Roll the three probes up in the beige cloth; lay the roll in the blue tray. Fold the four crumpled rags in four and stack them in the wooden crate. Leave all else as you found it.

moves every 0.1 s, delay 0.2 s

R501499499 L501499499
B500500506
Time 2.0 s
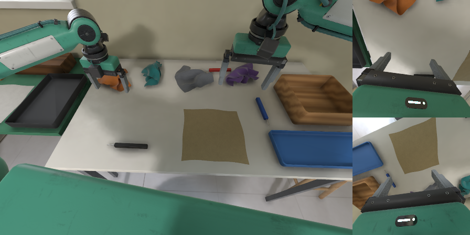C553 R549574333500600500402500519110e632533293 L441601358500600500598500481110e362558309 E510553

B500500521
B500500536
B500500543
L499499499 B500500537
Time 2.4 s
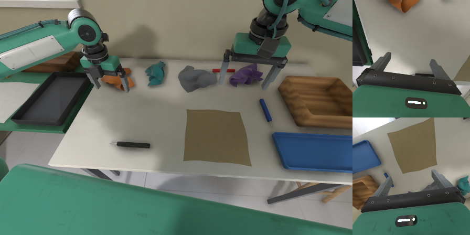C553 R549574333500600500402500519110e633533291 L441601358500600500598500481110e363558311 E510553

B500500521
hold
hold
hold
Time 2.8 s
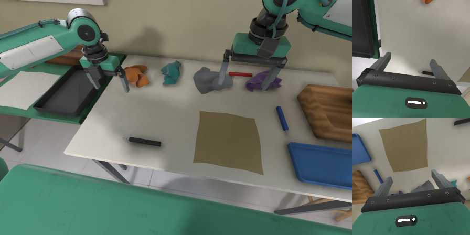C553 R550574333501600500402501519110e632533293 L441601358500600500598500481110e362558309 E510553

hold
hold
E487500
E466500
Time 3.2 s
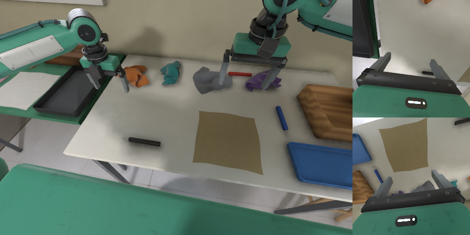C553 R549574333500600500402500519110e632533293 L441601357500600500598500481110e362558309 E510553

E447500
E447500
L501499499
hold
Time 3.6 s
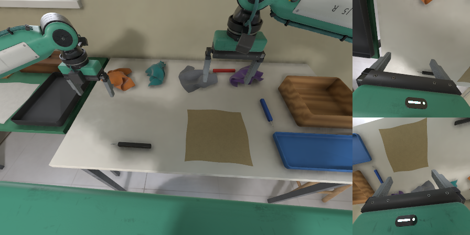C553 R529574341500600500400500500110e617533317 L418601344500600500600500500110e350558281 E499553

hold
hold
hold
hold
hold
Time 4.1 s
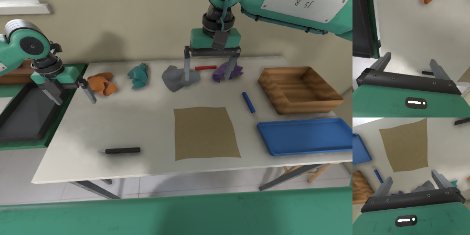C553 R525574342500600500400500496110e614533321 L414601341500600500600500504110e348558275 E497553

R512507504500500500494 L508502493500508500494
R523514508500500500487 L514504487500516500487
R528518510 L518505485500519500500
R527518510500499500494 L519506485500519500494
R526518510 L518507485500519500500
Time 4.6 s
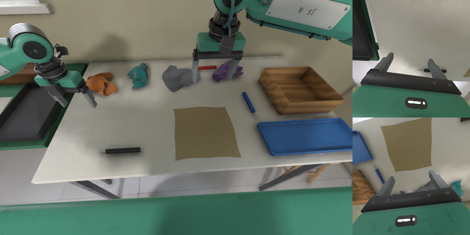C553 R532579345500600500400500496097e620537318 L418602337500600500599500485097e348559276 E497553

R527518511501500500494 L517506485500519500494
R527517511501500500500 L517505484500519500500
R527517510500499500493e516509488 L517506484500519500493
R526517510 L517506485500519500500
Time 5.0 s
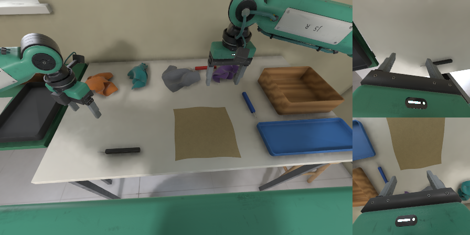C553 R543587350500600500400500495085e628543313 L426605330500600500591500458085e349561278 E497553

R526518510500500500494 L517506485500519500494
R526518510 L517506485500518500500e504500508
R527517511501500500494 L517506484500518500494
R526517510 L517506485500519500500
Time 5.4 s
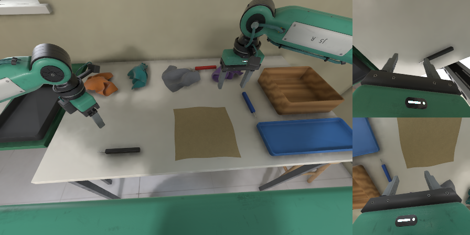C553 R556596355500600500400500495066e635548308 L433609323500600500574500433066e351562280 E497553

R526517510500499500493 L517507485500519500493
R526517511 L516506485500519500500
R526518510500500500494 L516506484500519500494
R526517510501500500500 L517506484500519499500
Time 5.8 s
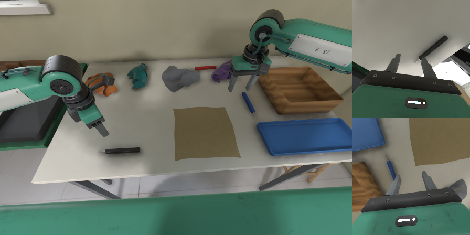C553 R566603359500600500400500493059e640552303 L439612318499600500555500416059e353563284 E497553

R526517510501499500493 L517506485500519499493
R526517511 L517506485500519500500
R525518511500500500494 L517507485500519500494
R526517510500500500500 L517507485500519500500
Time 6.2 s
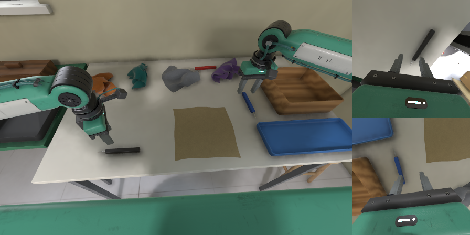C553 R578612364500600500400500493040e643556299 L448615311500600500526500403040e356565289 E497553

R524516509e504503495 L515506486500517500500e510501514
R515510505 L509503490500511500500e507499509
R505502502 L503500496
hold
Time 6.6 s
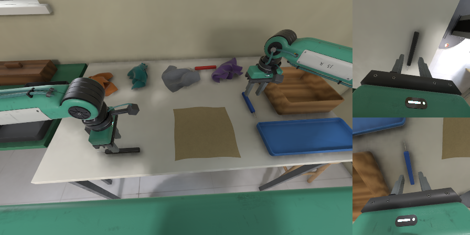C553 R586617367500600500400500493040e645557296 L452617306500600500506500400040e360566295 E497553

hold
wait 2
R499498498
L500499498
hold
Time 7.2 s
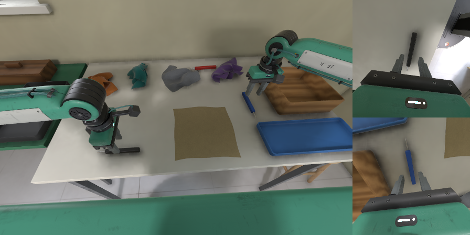C553 R586617368500600500400500493040e645557296 L453617306500600500506500400040e360566295 E497553

hold
hold
R500507499500500500497 L499507499500500500497
R500515499500500500495 L499515499
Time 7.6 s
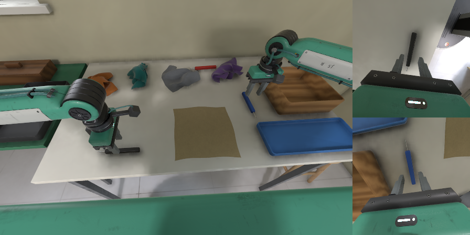C553 R586617367500600500400500493040e645557296 L453616306500600500506500400040e360566295 E497553

R500519499500501500500 L499519500500500500497
R500518499500501500497 L500518500500501500495
R500518499 L500519499
R500516499 L500517499
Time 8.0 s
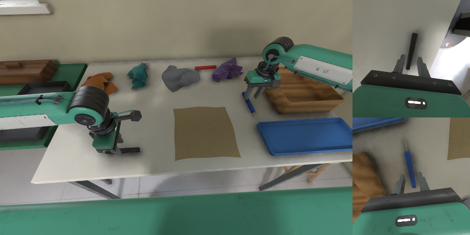C553 R586624367500600500400500494032e645560296 L452624306500600500505500400032e360570294 E497553

R500510499 L500511500
hold
hold
hold
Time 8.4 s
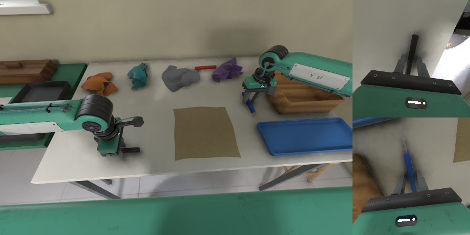C553 R586629367500600500400500494032e645561296 L453629306500600500505500400032e360573294 E497553

R500497499500501500492 L499499499500500500492
R500496499500501500484 L499499499500500500485
hold
hold
R499499499500500500493 L500499499501500500492
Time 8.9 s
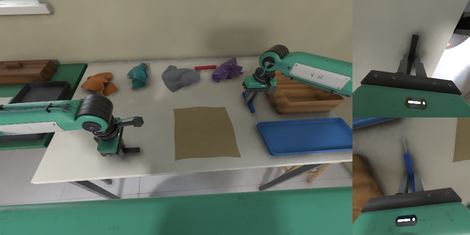C553 R586628367500600500400500495016e645561296 L453629306500600500505500400017e360573294 E497553

hold
R499499499501500500493 L500499499500500500500
R500499499
L500500499500500500494
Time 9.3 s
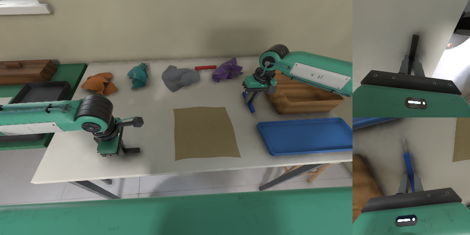C553 R586628367500600500400500495015e645561296 L453629306500600500505500400015e360573294 E497553

hold
hold
R500487499 L504487502
R500475498 L510476504
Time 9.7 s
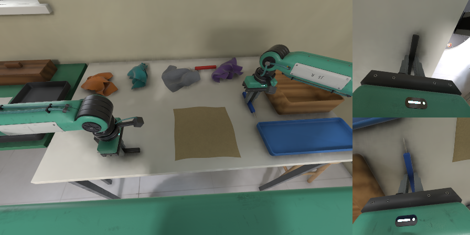C553 R586628367500600500400500495015e645561296 L453629306500600500505500400015e360573294 E497553

R500470498 L515473505
R499475497499501500500 L520477505
R499480497499506500500 L528483506
R498486497500512500500e500493501 L536490507e535495534
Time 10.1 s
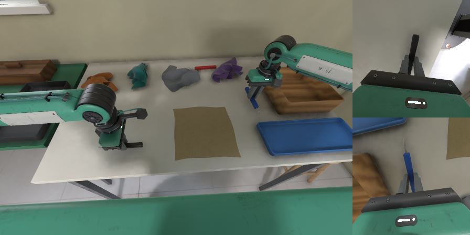C553 R586618367500600500400500495015e646558295 L459619309500600500505500400015e366569301 E497553

R498490496500516500500 L542495508
R498493496500517500500 L545498508
R498494495500516500500 L546499508
R498494495500516500500 L547499508
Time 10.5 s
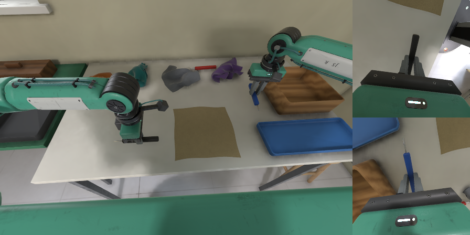C553 R585613365500600500402500519015e646556294 L478616312499600500505500400015e383568316 E497553

R498494495500516500500 L547499508
R498494496500517500500 L547500508
R498494496500517500500 L546500509
R497494495500516500500 L546499509
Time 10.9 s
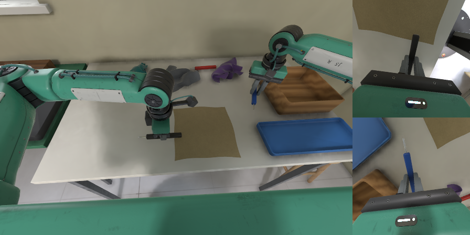C553 R585611364500600500409500542015e646556294 L498617316499600500505500400015e404568326 E497553

R497494495500516500500 L546499508e545496512
R498494495500516499500e499496501 L546499508e545497509
R498494495500516500500 L543500507e542500506
R497494496500516500500 L538502506e538503503
